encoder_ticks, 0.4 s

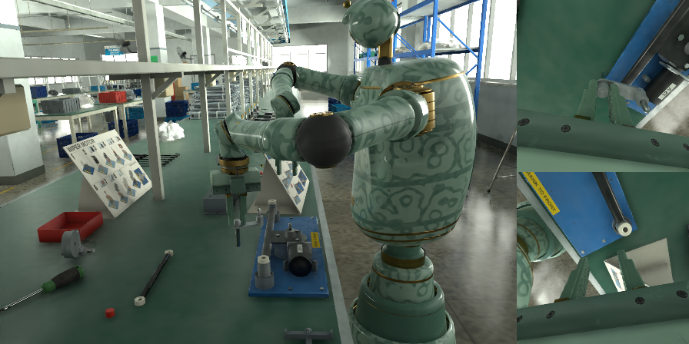R joints 115 31 -110 129 120 -85 45, 346 -97 180, 0 1 -100, 96 -27 -1, 41. L joints 93 55 -91 111 118 -105 16, 458 262 154, 1 0 -100, -96 -29 -1, 17. Torso joints 319. Base. Camera 317 1162 500, 9 -96 -25, -100 -9 -4
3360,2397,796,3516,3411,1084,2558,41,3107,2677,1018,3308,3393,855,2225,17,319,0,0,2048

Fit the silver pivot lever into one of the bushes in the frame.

3359,2398,796,3515,3411,1084,2556,41,3082,2848,1046,3463,3402,843,2021,0,319,0,0,2048
